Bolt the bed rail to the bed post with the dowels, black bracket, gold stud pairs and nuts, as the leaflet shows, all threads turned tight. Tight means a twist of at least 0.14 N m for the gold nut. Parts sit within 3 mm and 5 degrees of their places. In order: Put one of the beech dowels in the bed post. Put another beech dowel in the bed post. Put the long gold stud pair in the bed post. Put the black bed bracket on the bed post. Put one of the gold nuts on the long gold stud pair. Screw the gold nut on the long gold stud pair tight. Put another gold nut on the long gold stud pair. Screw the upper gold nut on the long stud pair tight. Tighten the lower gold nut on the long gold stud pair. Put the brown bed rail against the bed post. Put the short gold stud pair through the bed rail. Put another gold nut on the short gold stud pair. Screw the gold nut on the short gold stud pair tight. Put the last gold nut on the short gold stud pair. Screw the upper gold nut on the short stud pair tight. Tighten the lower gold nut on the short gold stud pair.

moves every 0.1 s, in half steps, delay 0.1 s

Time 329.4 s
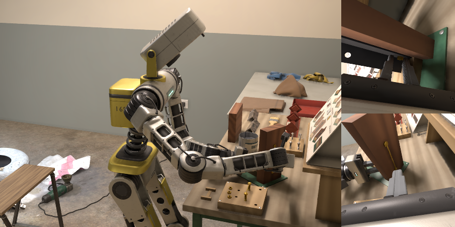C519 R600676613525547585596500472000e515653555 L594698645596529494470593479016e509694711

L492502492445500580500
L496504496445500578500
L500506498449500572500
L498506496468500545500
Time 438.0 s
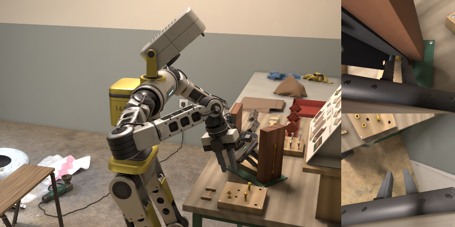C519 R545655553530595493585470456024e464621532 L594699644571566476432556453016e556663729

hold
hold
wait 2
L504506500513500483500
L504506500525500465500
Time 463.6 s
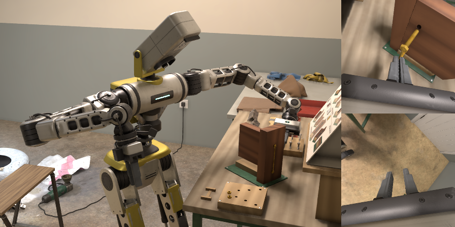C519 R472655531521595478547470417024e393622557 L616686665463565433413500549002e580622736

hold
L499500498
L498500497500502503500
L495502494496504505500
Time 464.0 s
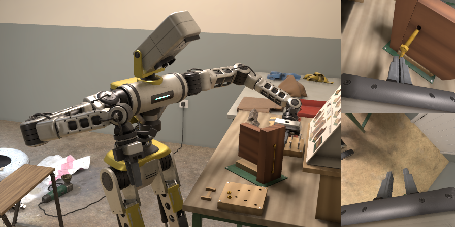C519 R472655530521595478547470417024e393622557 L616686665462564433413500549002e580622736

L494502492496504505500
L494502492498502504500
L493500493
L490500493
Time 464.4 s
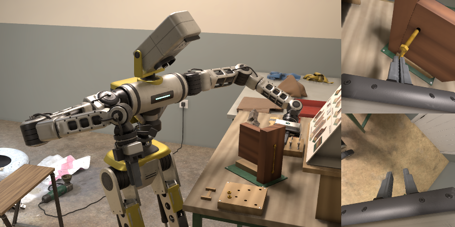C519 R472655530521595478547470417024e393622557 L615686663459561433414498551002e582622734

L491500494
L491498494
L491498494500500497500
L491498494502500496500
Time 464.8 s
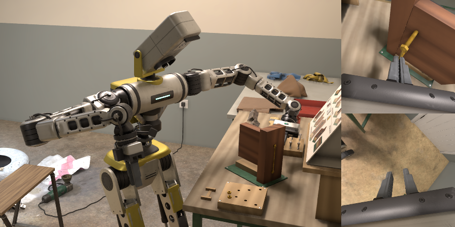C519 R472655530521595478547470417024e393622557 L613686662459561433414498551002e581622735

L491496494504500495500
L491496494
L491498494503500498500
L491500494
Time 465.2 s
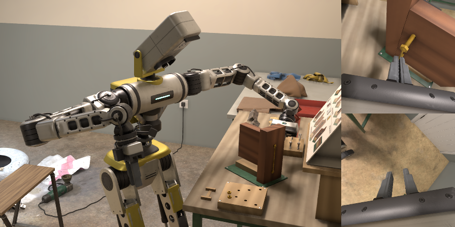C519 R472655530521595478547470417024e393622557 L611686661461564434414500551002e580622737

L491500494
L490500493
L490500493
L491500494
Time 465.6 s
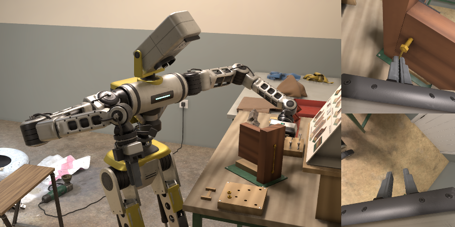C519 R472655530521595478547470417024e393622557 L609686659461565434414500551002e579622737

L491500494
L491498494
L491498494
L494500495
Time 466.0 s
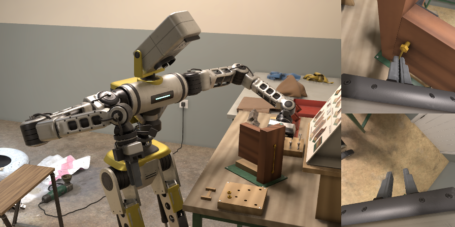C519 R472655530521595478547470417024e393622557 L607686658461565435414500551002e579622738

L495500496
hold
L500500500
hold
L500500500500500500510
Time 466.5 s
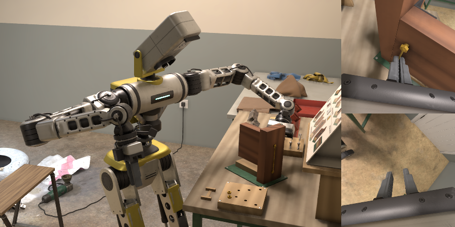C519 R472655530521595478547470417024e393622557 L606686657461565434414500551002e578623738

hold
hold
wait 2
L504496505
L506492508
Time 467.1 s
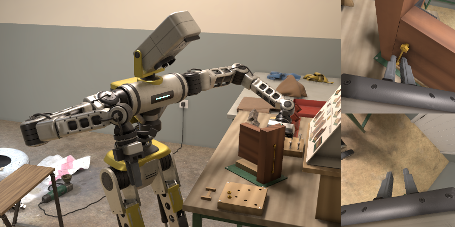C519 R472655530521595478547470417024e393622557 L606686657461565434414500551012e578623738

L507492510497502500500
L507492510
L505494506
hold
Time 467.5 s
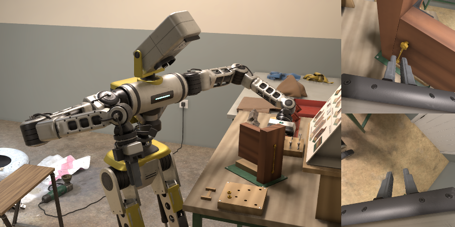C519 R472655530521595478547470417024e393622557 L608684659461564434414500552012e578623739

hold
L500500500500500500488
hold
hold
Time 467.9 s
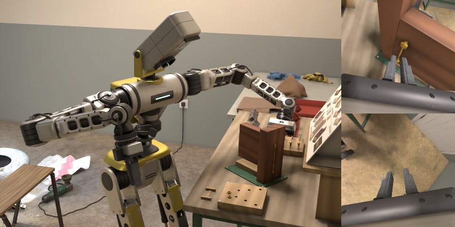C519 R472655530521595478547470417024e393622557 L608684659461564434414500552000e578623739

hold
L500502500
L503504498
L504506495
L504508492
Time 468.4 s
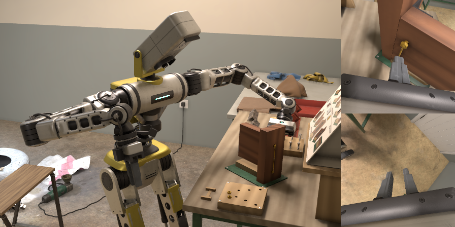C519 R472655531521595478547470417024e393622557 L608684659461564434414500552000e578623739

L504508495
L503506498
hold
hold
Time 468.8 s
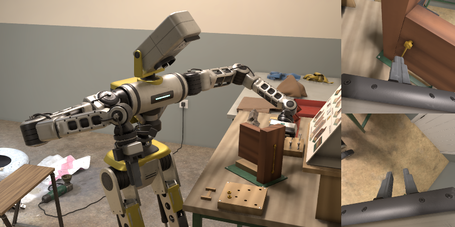C519 R472655530521595478547470417024e393622557 L609685658461564434414500552000e579622737

hold
L499500498
L495500496
L492500496
L492500496
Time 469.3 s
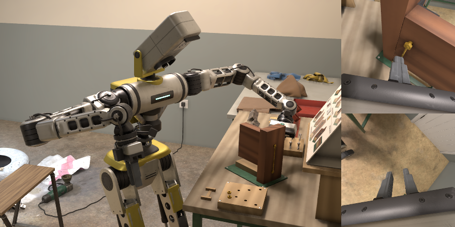C519 R472655530521595478547470417024e393622557 L608686658461564434414500552000e579622737

L494500495
L494500495
L495500496
hold
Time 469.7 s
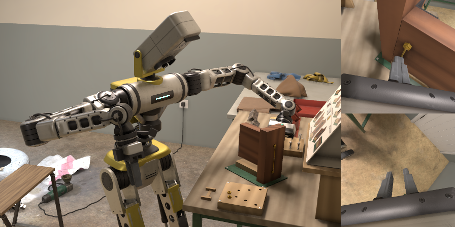C519 R472655531521595478547470417024e393622557 L607686657461564434414501551000e579622738

hold
L504498505
L511494512
L522484524
L530472535
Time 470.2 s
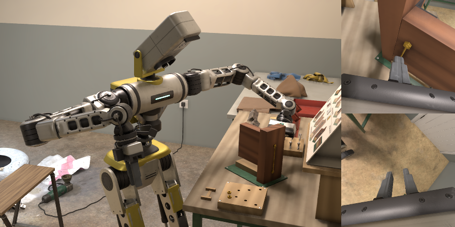C519 R472655530521595478547470417024e393622557 L608685658461564434414500552000e579622738

L535458549
L534448554
L527454547
L519466533
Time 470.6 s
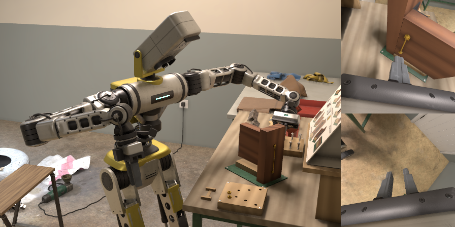C519 R472655530521595478547470417024e393622557 L615677667461564434414501551000e577622740

L510482517
L505494506
hold
hold
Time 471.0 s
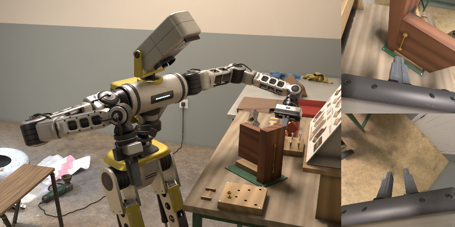C519 R472655530521595478547470417024e393622557 L618672672461564434414500551000e576622741

B500500501
B500500510
B500500526
R503500500 L500500503 B500500543
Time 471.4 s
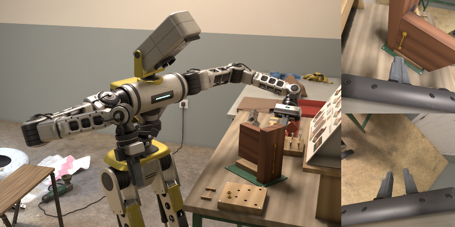C519 R475655530521595478548470418024e394622557 L617672675462564433413500550000e575622742

L499500503500498500500 B500500556
L499500503 B500500563
B500500564
B500500559
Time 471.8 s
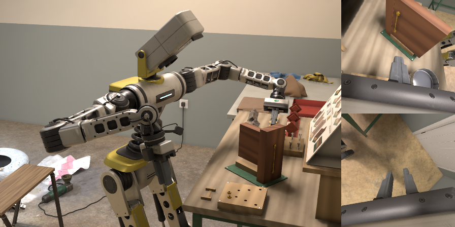C519 R497655533524595482561470427024e411622546 L613672700474564428406500534000e561623758

B500500548
B500500533
B500500515
R497500499 L501500496
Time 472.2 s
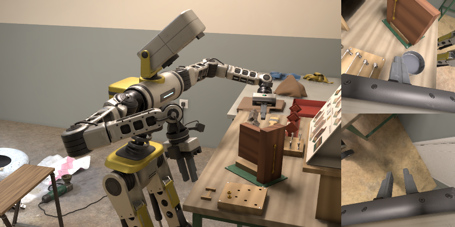C519 R514655538526595485570470435024e429622538 L607672718484564425402500521000e546623770

hold
hold
hold
R512510517497482503497 L489496493503488516524
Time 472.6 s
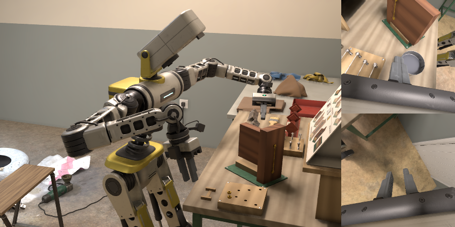C519 R513655537527595485570470435024e429622538 L607672717484564425402500522000e546622770

R526522534494460506500 L477490486507472534500
R539532550490438509500 L467486483512456551500
R547534561489422512500 L462484481514446565500
R547534563489412512500 L460484479517440572500
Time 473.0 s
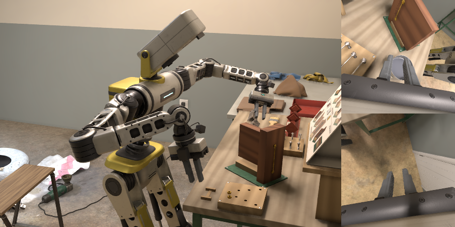C519 R519660546526596489589472465021e435625536 L602670714484564425404472497024e542623772

R544532559489410510500 L460484479517440572500
R541528556487410506500 L464484480513450561500
R538524553487410506500 L472488484510464543500
R537524551489410504500e548516499 L485494492505482523500
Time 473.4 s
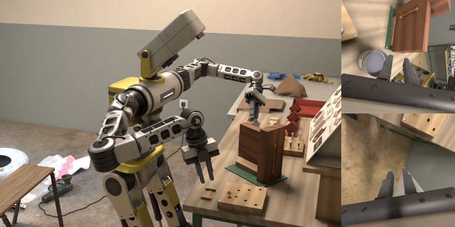C519 R529667558524597497593478531021e449632535 L594666710483564425436435459024e536624775

R537524549490410501500 L495498497501494508500
R534524548490412501500
R532526547489410499500
R534526546491410497500
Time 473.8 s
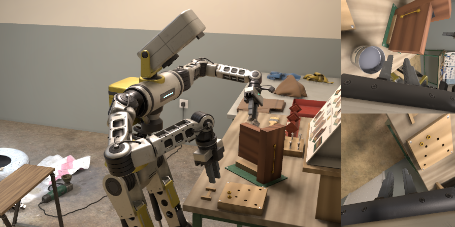C519 R536672569522597505554484583021e460636535 L593666709483564425442432455024e535623775

R534528546492410496500
R532530547492410494500
R531532545491410492500
R531538545493410490500e535514512
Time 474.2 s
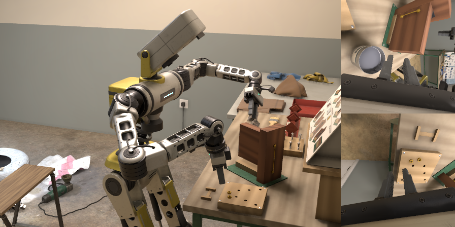C519 R543678579519597513490489599021e470640538 L593666709483564425442432455024e535623775

R531544545494412487500
R530554541494418487500
R527560538494426489500
R519552527497450490500
